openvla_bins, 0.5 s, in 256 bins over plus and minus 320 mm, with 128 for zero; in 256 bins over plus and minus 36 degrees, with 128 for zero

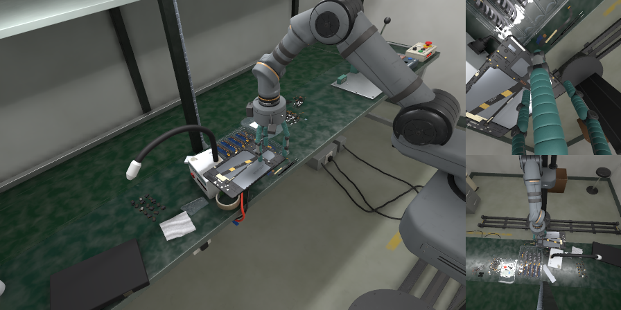R 129 -13 1020, 10 75 65, 74 -49 45, 82. Base. Camera 820, -9 -75 -65

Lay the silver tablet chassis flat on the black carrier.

128 128 128 127 127 130 143 128 192 128
